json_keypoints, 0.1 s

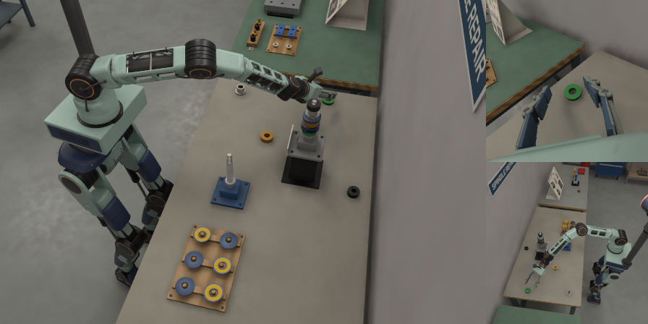R 666 517 937, 32 77 -55, 92 -38 1, 72. Base. Camera 856 -799 2061, -24 59 -77, 93 37 0
{"arm": {"points": [626.9, 424.7, 1002.8, 623.3, 534.9, 936.7, 708.4, 499.4, 937.3]}, "base": [0.0, 0.0, 0.000]}

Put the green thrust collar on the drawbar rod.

{"arm": {"points": [628.4, 426.3, 998.7, 624.8, 536.5, 932.6, 709.9, 501.0, 933.1]}, "base": [0.0, -0.2, 0.000]}
